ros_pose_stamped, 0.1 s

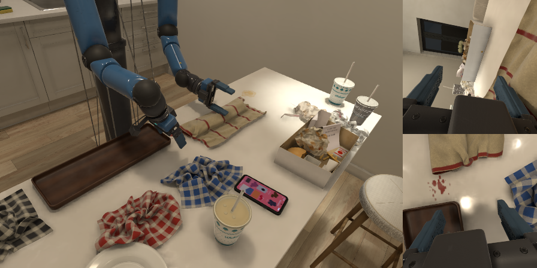R 541 -178 989, 1 42 -91, 100 -1 0, 94. L 559 102 1021, 99 13 -10, -10 -2 -99, 93. Base. Camera 1043 -649 1560, -49 61 -63, 73 67 9
right_pose: {position: {x: 0.5410, y: -0.1781, z: 0.9889}, orientation: {x: -0.693, y: -0.688, z: -0.155, w: 0.152}}
right_gripper: {position: 0.0940}
left_pose: {position: {x: 0.5589, y: 0.1025, z: 1.0211}, orientation: {x: -0.560, y: 0.487, z: -0.444, w: 0.502}}
left_gripper: {position: 0.0927}
base: {forward: 0.0000, left: 0.0000, turn_left: 0.000}

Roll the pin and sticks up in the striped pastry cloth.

right_pose: {position: {x: 0.5419, y: -0.1779, z: 0.9884}, orientation: {x: -0.693, y: -0.688, z: -0.154, w: 0.152}}
left_pose: {position: {x: 0.5628, y: 0.1042, z: 1.0178}, orientation: {x: -0.560, y: 0.488, z: -0.443, w: 0.502}}
left_gripper: {position: 0.0940}
base: {forward: 0.0000, left: 0.0002, turn_left: 0.000}
